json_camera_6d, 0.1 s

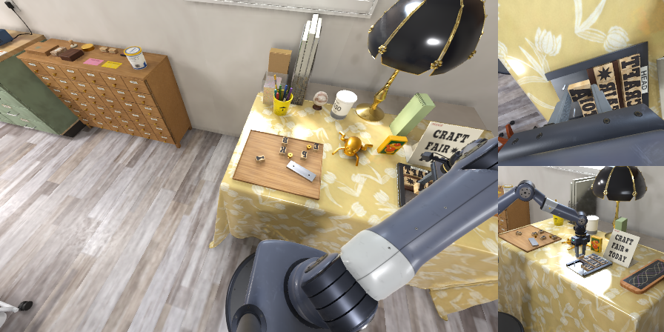R 691 84 745, 0 55 83, 38 -77 51, 41. Base. Camera 751, 0 -56 -83
{"arm": {"position": [0.691, 0.084, 0.745], "rotation": [-0.926, -0.316, 0.207, 0.377, -0.773, 0.510], "gripper": 0.041}, "base": [0.000, 0.000, 0.000]}

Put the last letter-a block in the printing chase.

{"arm": {"position": [0.701, 0.092, 0.747], "rotation": [-0.926, -0.314, 0.211, 0.378, -0.773, 0.509], "gripper": 0.035}, "base": [0.000, 0.000, 0.000]}
